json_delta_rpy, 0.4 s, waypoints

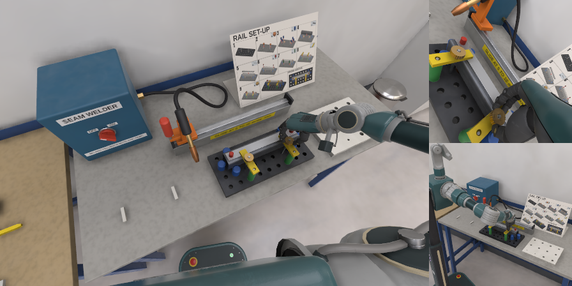R 432 -324 117, 0 -1 -100, 74 67 -1, 20, tips 11 28 124, 26 62 125, 5 64 125, -10 40 61, -20 39 54. Base. Head -9 59. Camera 119 -16 701, 50 -7 -86, -15 -99 0

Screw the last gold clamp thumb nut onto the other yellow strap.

{"arm": {"position": {"x": 0.6, "y": -0.4, "z": 0.4}, "rotation": {"roll": 0.1, "pitch": -0.2, "yaw": -17.3}, "grip": 0.05, "thumb": {"thumb_x": 10.5, "thumb_y": 31.5, "thumb_z": -12.5}, "index": {"index_x": -4.5, "index_y": -16.9, "index_z": -6.6}, "middle": {"middle_x": -0.2, "middle_y": -14.8, "middle_z": -6.5}, "ring": {"ring_x": 0.1, "ring_y": 0.9, "ring_z": -3.3}, "little": {"little_x": -0.4, "little_y": 1.1, "little_z": -3.0}}, "base": {"forward": 0.1, "left": 0.0, "turn_left": 0.0}}
